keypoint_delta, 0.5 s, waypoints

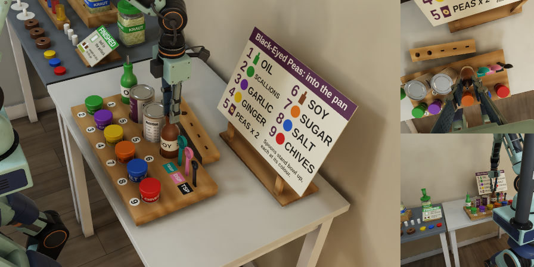R -36 774 975, 0 100 0, 50 0 -87, 26. Base. Camera 951, 3 65 76, 100 -5 0

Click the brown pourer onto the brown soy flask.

R500501500492499514508499486 B500500500
